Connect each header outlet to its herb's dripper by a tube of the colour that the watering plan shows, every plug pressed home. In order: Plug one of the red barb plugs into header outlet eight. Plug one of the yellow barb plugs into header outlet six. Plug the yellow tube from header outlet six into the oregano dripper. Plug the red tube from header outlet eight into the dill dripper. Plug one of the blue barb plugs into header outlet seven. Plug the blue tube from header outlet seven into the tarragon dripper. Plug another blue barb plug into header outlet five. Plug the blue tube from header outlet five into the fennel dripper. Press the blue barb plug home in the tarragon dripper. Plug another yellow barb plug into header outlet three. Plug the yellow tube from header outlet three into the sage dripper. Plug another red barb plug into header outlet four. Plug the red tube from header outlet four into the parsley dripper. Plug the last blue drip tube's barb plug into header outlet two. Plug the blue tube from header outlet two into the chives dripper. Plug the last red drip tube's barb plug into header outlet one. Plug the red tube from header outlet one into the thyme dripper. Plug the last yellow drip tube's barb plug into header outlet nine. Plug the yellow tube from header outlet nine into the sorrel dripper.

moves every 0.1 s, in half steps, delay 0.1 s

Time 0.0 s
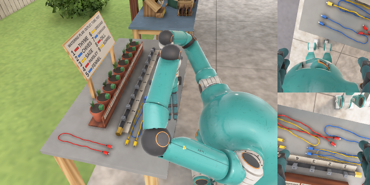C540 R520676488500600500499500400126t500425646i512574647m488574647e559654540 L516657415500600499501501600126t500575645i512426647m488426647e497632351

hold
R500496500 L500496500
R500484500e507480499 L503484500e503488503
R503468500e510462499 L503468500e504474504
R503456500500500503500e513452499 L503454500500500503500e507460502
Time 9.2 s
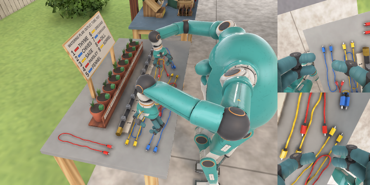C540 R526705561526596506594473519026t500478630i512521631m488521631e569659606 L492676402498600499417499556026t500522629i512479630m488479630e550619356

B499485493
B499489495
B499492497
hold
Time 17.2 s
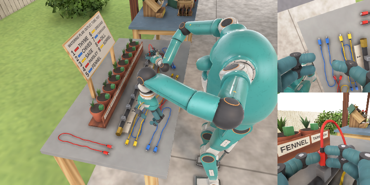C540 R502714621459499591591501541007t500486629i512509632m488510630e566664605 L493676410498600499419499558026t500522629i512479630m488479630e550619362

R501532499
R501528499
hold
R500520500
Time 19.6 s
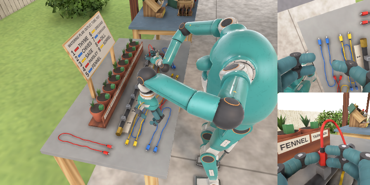C540 R502715621459500591591500541011t500483630i512511632m488512630e566664605 L493676410498600499419499558026t500522629i512479630m488479630e550619362

Rt500495500m500511500
hold
Rm500502500
hold
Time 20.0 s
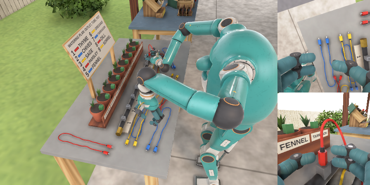C540 R502715621459500591591500541027t500478630i512521631m488523630e566664605 L493676410498600499419499558026t500522629i512479630m488479630e550619362

R504502493496500498500
R509500480492500497500
R516494465479500490500i500500499
R521490452462500484500
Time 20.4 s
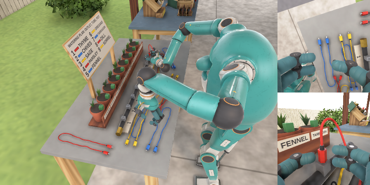C540 R503715618459506591591500541027t500478630i512522631m488521630e567662606 L493676410498600499419499558026t500522629i512479630m488479630e550619362

R521478444450502482500
R520462440441504479500
R511442437438506482500
R504426435441510487500
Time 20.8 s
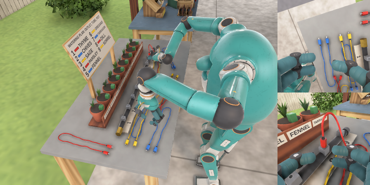C540 R508710606464545581592503539026t500478630i512521630m488521630e571650612 L493676410498600499419499558026t500522629i512479630m488479630e550619362

R496426426442514492500
R491438415442518492500e480446488
R488458401444520490500e464460477
R487476388446522490500e455490468
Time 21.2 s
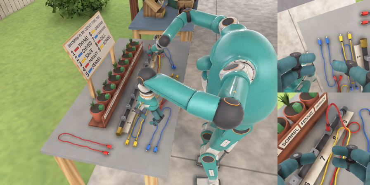C540 R507696588475578558596511527026t500478630i512521630m488521630e568640611 L493676410498600499419499558026t500522629i512479630m488479630e550619362

R489502387448524486500e454516464
R487516394449526485500
R488542409449524485500
R492568428451524483500
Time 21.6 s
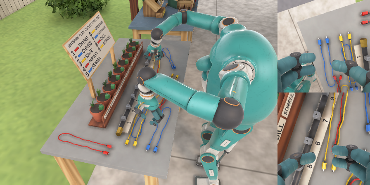C540 R505698563492596527600507505026t500478630i512521630m488521630e560646603 L493676410498600499419499558026t500522629i512479630m488479630e550619362

R493572449461522485500
R495560469472516488500
R499536484483508494500
R500516494
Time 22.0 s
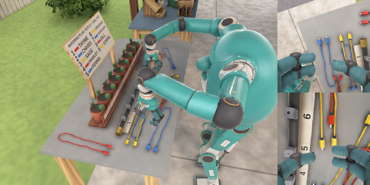C540 R504712553505600501599495491026t500478630i512521630m488521630e559655601 L493676410498600499419499558026t500522629i512479630m488479630e550619362

hold
hold
R500500503500504500500
R501502504503524500500
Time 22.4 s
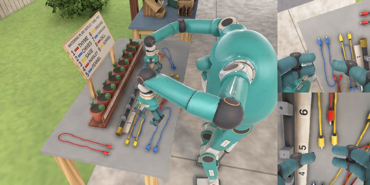C540 R504713552505600499599495490026t500478630i512521630m488521630e559656601 L493676410498600499419499558026t500522629i512479630m488479630e550619362

R500504506503546500500
R498506507503566503500
R498508510503582503500
R500510508504588502500
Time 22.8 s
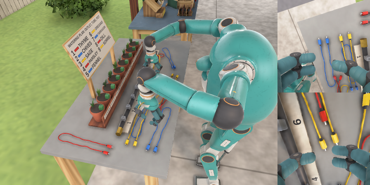C540 R504714554503600500584497446026t500478630i512521630m488521630e560657602 L493676410498600499419499558026t500522629i512479630m488479630e550619362

R500508508504588502500
R498508510503588503500e508506506
R498508510501588504500e510506507
R500512508500586503500e510510504
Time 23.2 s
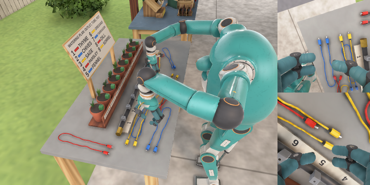C540 R504716556501600500532500405026t500478630i512521630m488521630e562659603 L493676410498600499419499558026t500522629i512479630m488479630e550619362

R500516508501576501500
R500530506501552501500
R501544501500528500500
R501548501
